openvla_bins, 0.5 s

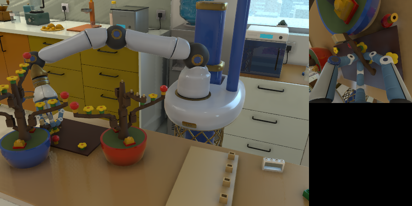R -382 79 1066, 30 95 -5, -25 13 96, 13, tips 0 -14 145, 14 8 145, -12 6 144. Base. Camera 585, 1 -91 -42

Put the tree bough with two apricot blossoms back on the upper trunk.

131 118 127 127 124 129 0 128 130 127 125 126 126 131 126 126 128 128 128
